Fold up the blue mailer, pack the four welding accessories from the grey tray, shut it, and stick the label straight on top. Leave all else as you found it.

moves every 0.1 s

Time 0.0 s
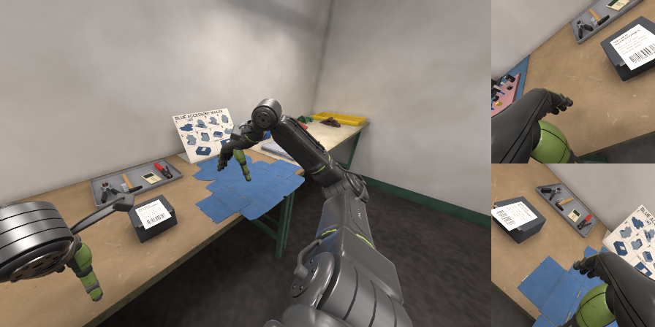C527 R494573370500600500418501558096t515488623i521606624m504606625r487607622l472604602e570572343 L424592300500600500581500442096t515512623i521394624m504394625r487393622l472396602e400551222 E446527

R500498499 L500499499
R500497499 L500497499
R500492498e499495500 L500492499e501493501
R500485498e499489500 L500485498e500486501
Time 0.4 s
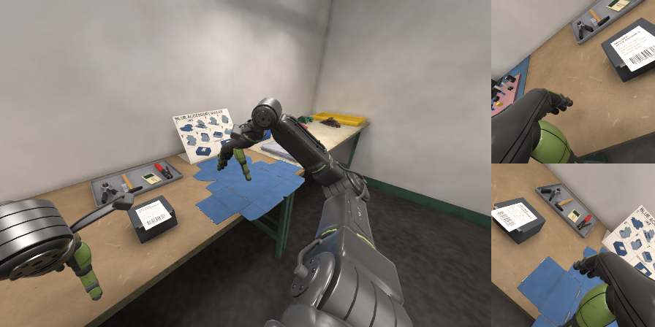C527 R494573370500600499418501558096t515488623i521606624m504606625r487607622l472604602e570572343 L424591300500600500581500442096t515512623i521394624m504394625r487393622l472396602e400552222 E446527

R500478499e499482500 L500479498e500479501
R499474499e500476500 L500475498e501476501
R499472498e502471499 L500472499e501476501
R500473498e502472499 L500473499e501476501
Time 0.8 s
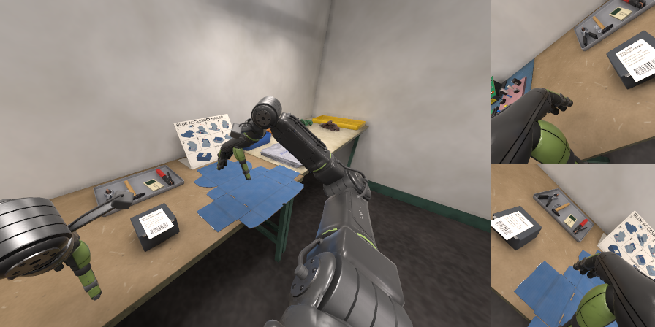C527 R494572370501600499418501558096t515488623i521606624m504606625r487607622l472604602e571571343 L424590300500600500581500442096t515512623i521394624m504394625r487393622l472396602e400552222 E446527

R501474499e501476500 L501475499e501476501
R500478499e499481500 L501479498e501480501
R500479499e500482500 L500480498e500482501
R500479499e499483500 L500480499e500480501
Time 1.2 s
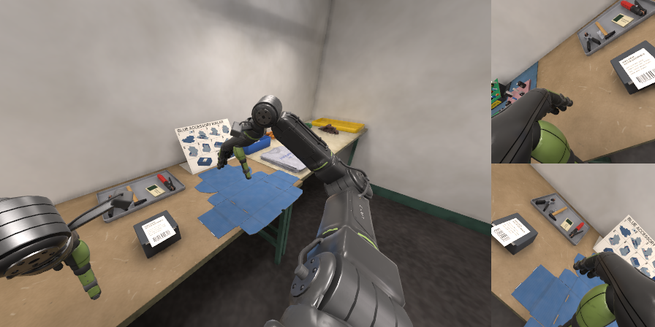C527 R494572370500600499418501558096t515488623i521606624m504606625r487607622l472604602e571570342 L424590299500600500581500442096t515512623i521394624m504394625r487393622l472396602e400552222 E446527

R500476498e499479500 L500477499e501477501
R500478498e499481500 L500478498e501479501
R500479498e499483500 L500479498e500481501
R500479498e499482500 L501479499e500480501
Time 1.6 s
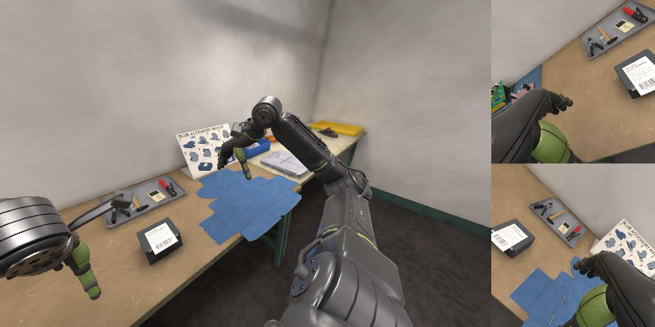C527 R494572370500600499418501558096t515488623i521606624m504606625r487607622l472604602e571571342 L424590299500600500581500442096t515512623i521394624m504394625r487393622l472396602e400552222 E446527

R500480499e497485501 L501480499e501478502
R500485499e496492501 L500486498e500483501
R500492498e496497501 L500493498
R500497498e500499500
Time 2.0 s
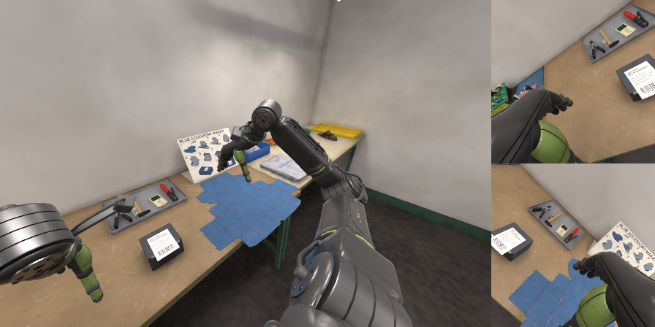C527 R494574370500600499418501558096t515488623i521606624m504606625r487607622l472604602e570573343 L425592299500600500581500442096t515512623i521394624m504394625r487393622l472396602e400551222 E446527

Re501499500
hold
hold
hold
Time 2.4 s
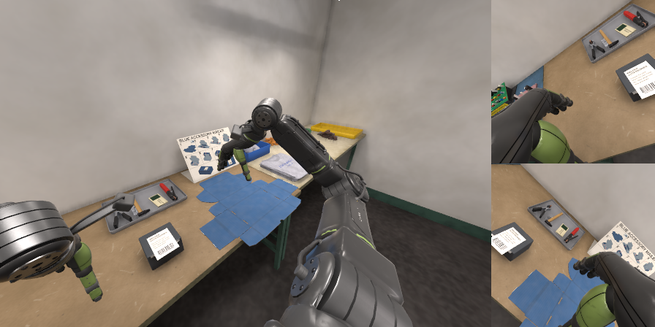C527 R494573370500600499418501558096t515488623i521606624m504606625r487607622l472604602e570572343 L425591299500600500581500442096t515512623i521394624m504394625r487393622l472396602e400551222 E446527

B500498500
B500494499
B499489498
B498484497
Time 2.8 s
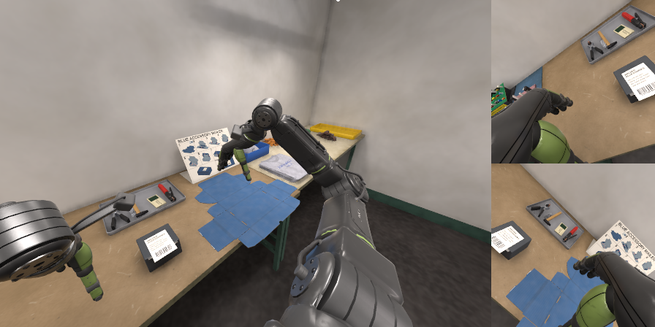C527 R494573370501600500418501558096t515488623i521606624m504606625r487607622l472604602e570572343 L425591300500600500581500442096t515512623i521394624m504394625r487393622l472396602e400551222 E446527

B498479496
B498474496
B498469495
B497465494
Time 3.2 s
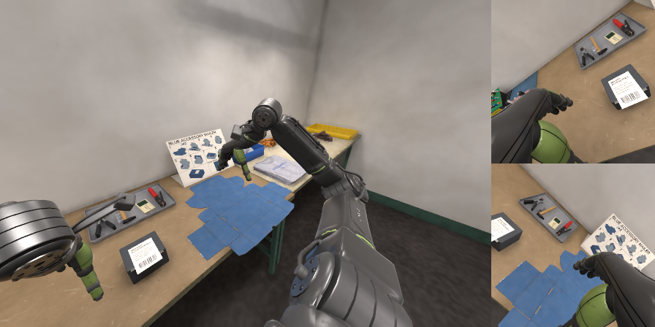C527 R494573370501600499418501558096t515488623i521606624m504606625r487607622l472604602e569572342 L425591300500600500581500442096t515512623i521394624m504394625r487393622l472396602e399551221 E446527

B496461493
B496457493
B496453492
B496450492
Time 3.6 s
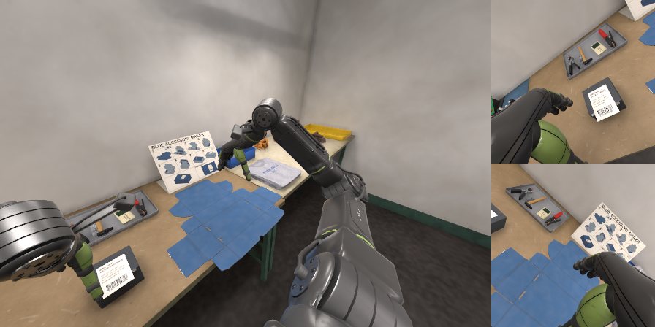C527 R494573370500600499418501558096t515488623i521606624m504606625r487607622l472604602e568572341 L425591300500600500581500442096t515512623i521394624m504394625r487393622l472396602e398551220 E446527

B496448491
B495445491
B495443490
B495442490
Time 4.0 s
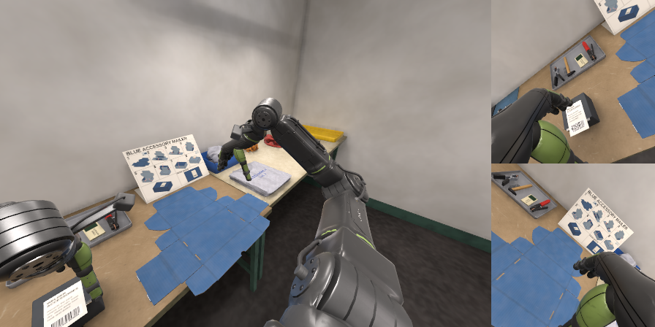C527 R494573370501600499418501558096t515488623i521606624m504606625r487607622l472604602e568572341 L425591300500600500581500442096t515512623i521394624m504394625r487393622l472396602e398551219 E446527

B495441490
B495440490
B495439490
B495440490
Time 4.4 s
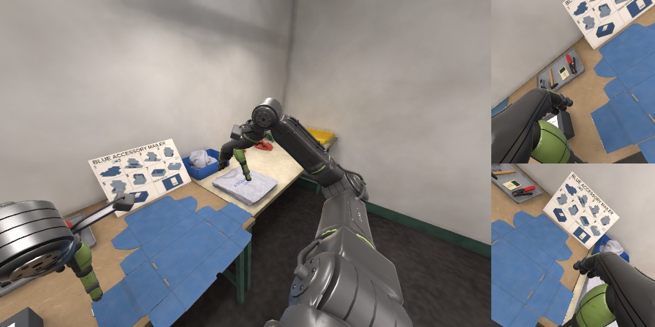C527 R494573370501600499418501558096t515488623i521606624m504606625r487607622l472604602e568572340 L425591299500600500581500442096t515512623i521394624m504394625r487393622l472396602e398551219 E446527

B495441490
B494442490
B494443490
B495445490
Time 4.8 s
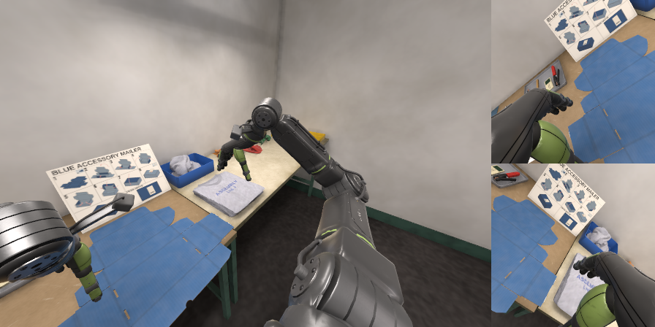C527 R494573370500600499418501558096t515488623i521606624m504606625r487607622l472604602e568572340 L425591299500600500581500442096t515512623i521394624m504394625r487393622l472396602e398551219 E446527

B496448491
B496451492
B496454492
B496458493
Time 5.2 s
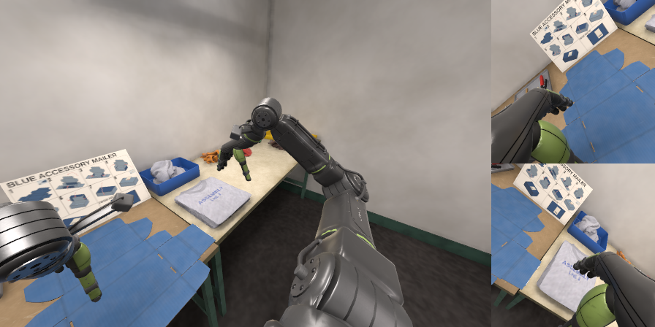C527 R494573370500600499418501558096t515488623i521606624m504606625r487607622l472604602e569571341 L424591299500600500581500442096t515512623i521394624m504394625r487393622l472396602e398551219 E446527

B497462494
B497466494
B498470495
B498475496
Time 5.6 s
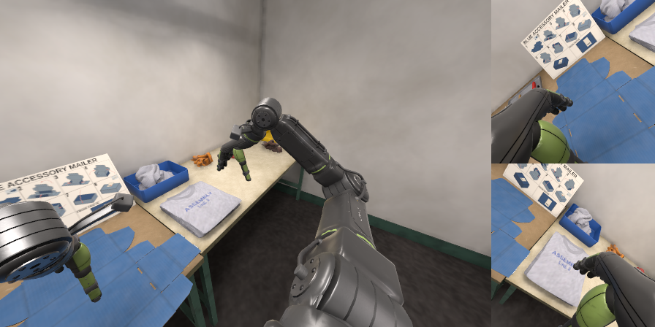C527 R493573370500600499418501558096t515488623i521606624m504606625r487607622l472604602e569571341 L424591299500600500581500442096t515512623i521394624m504394625r487393622l472396602e398551220 E446527

B498480497
B499485497
B500490498
hold
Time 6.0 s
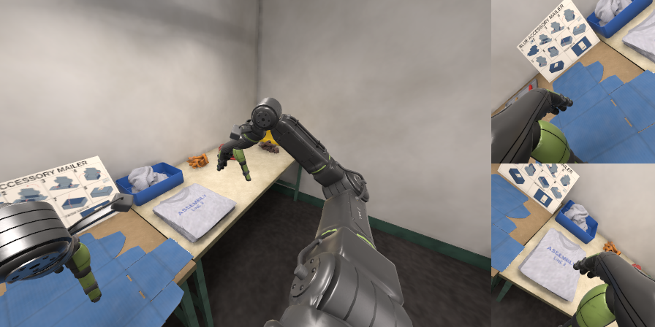C527 R493573369500600499418501558096t515488623i521606624m504606625r487607622l472604602e570571342 L424591299500600500581500442096t515512623i521394624m504394625r487393622l472396602e399551221 E446527

hold
hold
hold
hold
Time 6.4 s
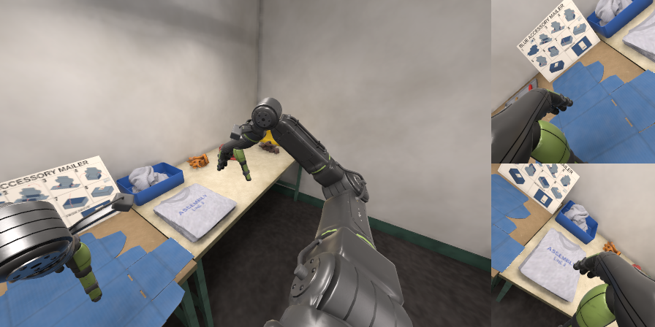C527 R494573370501600500418501558096t515488623i521606624m504606625r487607622l472604602e571571343 L425591299500600500581500442096t515512623i521394624m504394625r487393622l472396602e400551222 E446527

hold
hold
hold
hold
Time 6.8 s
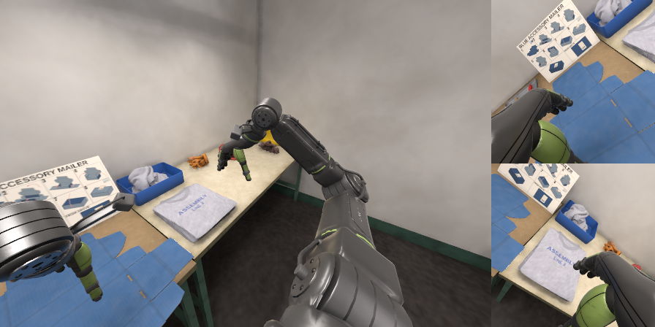C527 R494573370500600499418501558096t515488623i521606624m504606625r487607622l472604602e570572343 L425591299500600500581500442096t515512623i521394624m504394625r487393622l472396602e400551222 E446527

E504501
E522508
E552520
E586534
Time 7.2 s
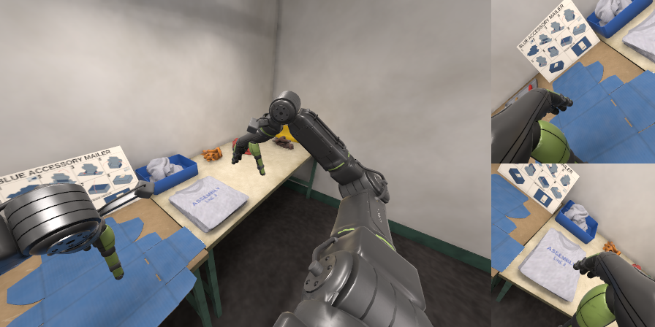C530 R512572370500600499426501568096t515488623i521606624m504606625r487607622l472604602e584571334 L434590309500600500573500432096t515512623i521394624m504394625r487393622l472396602e400550235 E453530

E615545
E632551
E634552
E621547
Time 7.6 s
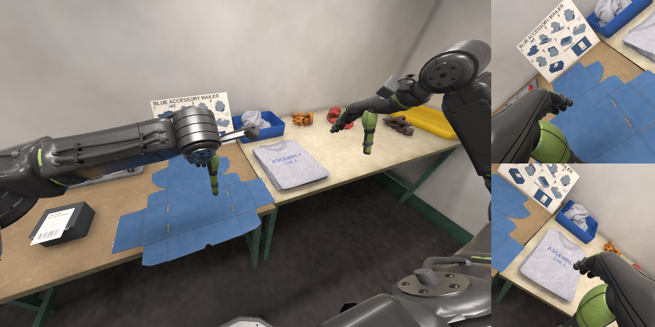C542 R585567346500600499473501596096t515488623i521606624m504606625r487607622l472604602e628566277 L487585335500600500527500404096t515512623i521394624m504394625r487393622l472396602e420545290 E484542

E595537
E559523
hold
R499499499
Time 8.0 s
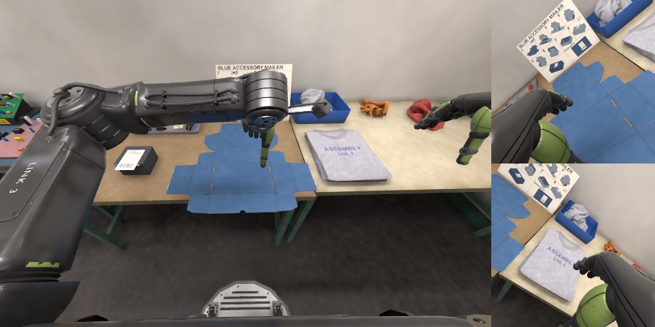C548 R613565322500600499499501600096t515488623i521606624m504606625r487607622l472604602e637564244 L516583336500600500501500400096t515512623i521394624m504394625r487393622l472396602e439543311 E500548

hold
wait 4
L499499500
L496499503499502499500e498508501
L492500507497504497500e491518501
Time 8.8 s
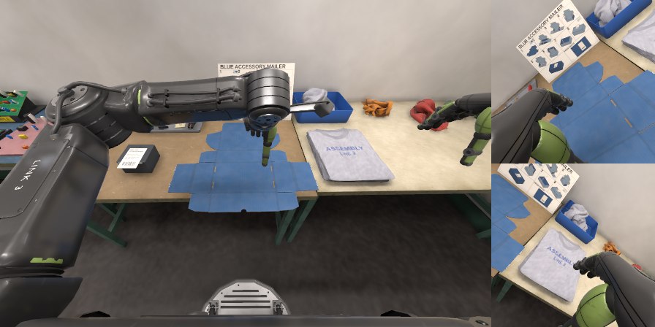C548 R614565321500600499499501600096t515488623i521606624m504606625r487607622l472604602e637564243 L516583337500600499499499400096t515512623i521394624m504394625r487393622l472396602e438544311 E500548

L486501513495505496500e484525500
L479503519495506495500e479530498
L471505524496506494500e475536495
L460509528496505495500e471542491
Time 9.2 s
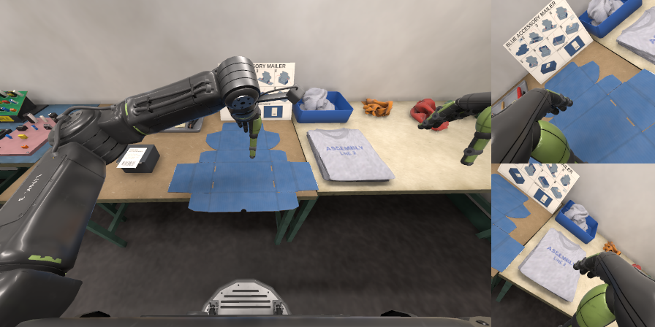C548 R614565321500600499499501600096t515488623i521606624m504606625r487607622l472604602e637563243 L508584345507599492491493401096t515512623i521394624m504394625r487393622l472396602e429557310 E500548

L449515531497505496500e469545486
L438522531498504497500e468545481
L428527528499503499500e467543476
L422529523500502501500e468538472
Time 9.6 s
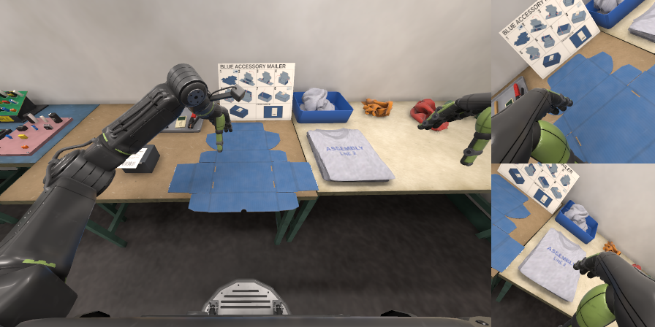C548 R614565321500600499499501600096t515488623i521606624m504606625r487607622l472604602e637564243 L483593358511599488484489402096t515512623i521394624m504394625r487393622l472396602e415576302 E500548

L420531516501501504500e470533470
L422530510501501506500e474526471
L429528504500501507500e478521473
L440522500500500506500e482515477
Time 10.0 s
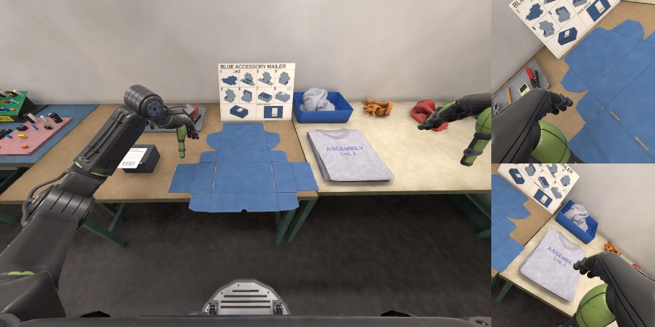C548 R614565321500600499499501600096t515488623i521606624m504606625r487607622l472604602e637564243 L450607363503599488483488402096t515512623i521394624m504394625r487393622l472396602e404588289 E500548

L455516497500500505500e487510482
L472509497500500504500e492505489
L487503498e497502496
L497500499
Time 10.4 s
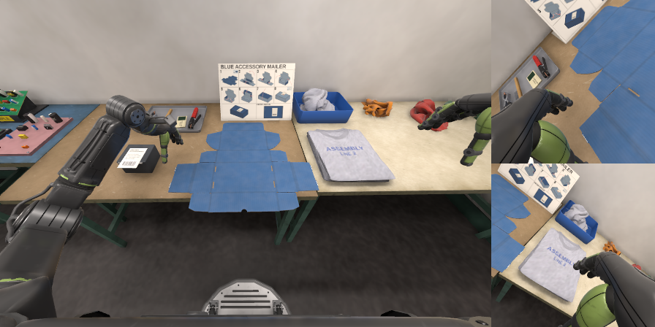C548 R615565322500600499499501600096t515488623i521606624m504606625r487607622l472604602e637564243 L436612363498599488484488402096t515512623i521394624m504394625r487393622l472396602e400591284 E500548

hold
hold
hold
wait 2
L499498498
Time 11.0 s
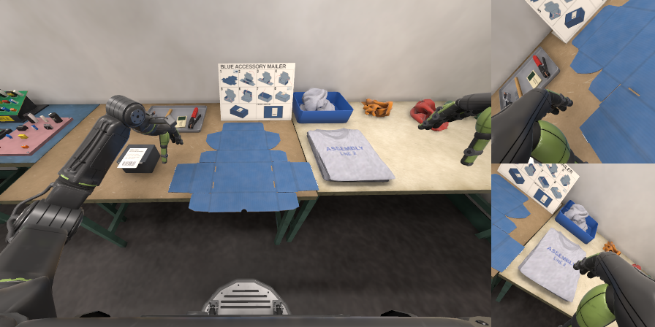C548 R615565321500600499499501600096t515488623i521606624m504606625r487607622l472604602e637564243 L436612363498599488484487402096t515512623i521394624m504394625r487393622l472396602e400591284 E500548

hold
hold
hold
R491509508500499500500t500501500r500496500l500498501 L500514508t500492501i500507501m500508500r500508500l500506503
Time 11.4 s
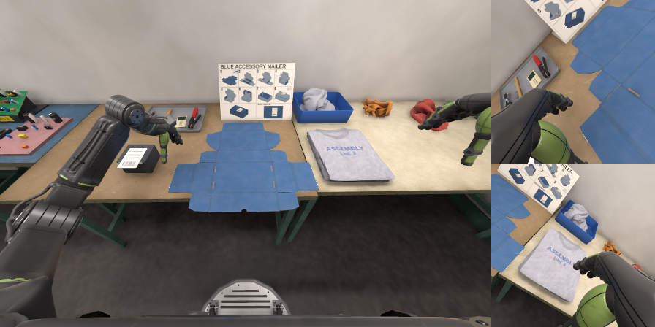C548 R614565322500600499499501600096t515488623i521606624m504606625r487607622l472604602e637564243 L436612363498599488484488402096t515512623i521395624m504394625r487393622l472396602e400591284 E500548

R482520517499498500500t500507502i500496501m500498500e501492502 L502528517t500489501i500512501m500512500r500512500l500509505
R478527522498498500500t500504501m500495500r500495500l500497502e497508517 L504536522t500487501i500514501m500512500r500512500
R475529526499498500500t500505501i500494501m500495500r500496500 L504539525t500488500i500511500m500512500r500512500l501506503
R472531529499498500500t500505500i500494500m500495500r500495500l500494503 L504533521t500488500i500511500m500512500r500512500l501509503
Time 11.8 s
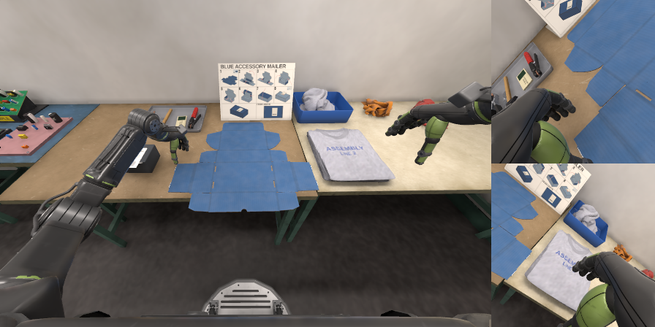C548 R604578332500600497496503600092t515494625i521600626m504602625r488600622l472601604e636567250 L438628373498599487484487402071t515496624i521411626m504410625r488410622l472406607e406594287 E500548

R472532528499497499500t500505500i500495500m500495500r500495500l500497501 L502517510t500488500i500511500m500512500r500512500l501510502
R472531527499497499500t500504500i500496500m500495500r500495500l501493503 Lt500488500i500511500m500512500r500512500l500511501
R472531526499497500500t500504500i500495500m500495500r500495500l500498501 Lt500489500i500511500m500512500r500512500l500512500
R472531527499498500500t500504500i500495500m500490500r500495500l500493503 Lt500499500i500502500m500501500r500506500l500508500
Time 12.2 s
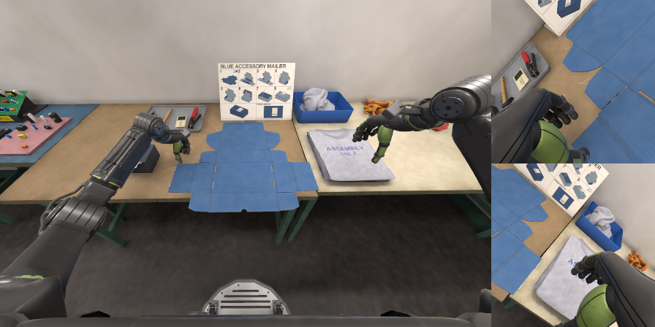C548 R593592344500600494491506599079t515500625i521593625m504595625r488594622l472595607e629578264 L438630374498599488484487402042t515482624i521425626m504425625r488425622l473421609e408596288 E500548

R473532528499498499500t500504500i500496500m500495500r500495500l500495502 Lt501489498i500507499m500503499r500504500l500506500
R473532528499497499500t500510500i500495500m500494500r500495500l500492502 Lt500497500i500503500m500503500
R473532527499497500500t500504500i500495500m500495500r500495500 Li500503500
R473531527499497500500t500507500i500495500m500494500r500495500l500496500 Lt500494499i500505499m500503500
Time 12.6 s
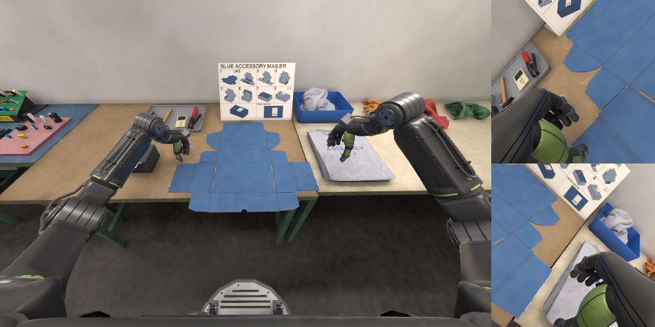C548 R581607356501600491488509599065t515507625i521587625m504587625r488588622l472586609e619586275 L438630374498599488484487402036t515478624i521428625m504428625r488427622l473425609e408596287 E500548

R473531527499497500500t500507500i500496500m500497500r500494500l500497500 Lt500501500i500499500m500501500
R473532527499498500500t500502500i500497500m500497500r500497500l500497500 Li500499500
R473532527499498500500t500503500i500495500m500495500r500495500l500495500
R473532528500497500500t500510500i500488500m500488500r500489500l500495500
